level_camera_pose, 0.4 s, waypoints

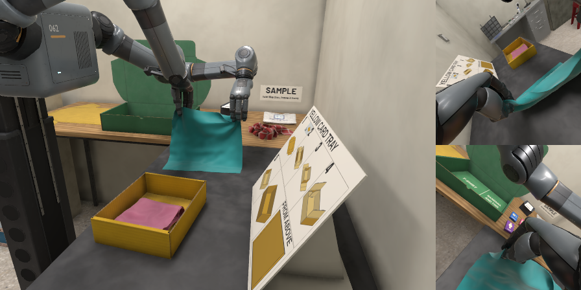R -135 270 1059, 0 100 -1, 20 1 98, 0, tips 17 38 125, 24 51 125, 6 50 126, -13 47 121. L 67 277 1011, 0 100 -1, 19 1 98, 0, tips 17 -42 122, 24 -57 124, 6 -55 123, -13 -52 121. Base. Camera 444, 0 35 93, 100 -1 0
R466567515500600499520501598000t500500500i500500500m500500500r500500500 L517569503500600499519501598000t500500500i500500500m500500500r500500500 B500500500

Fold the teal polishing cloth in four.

R468573522501600500520500598000t502523491i499486494m500492496 L518576510501600500519500598000t502487495i499510497m500502499
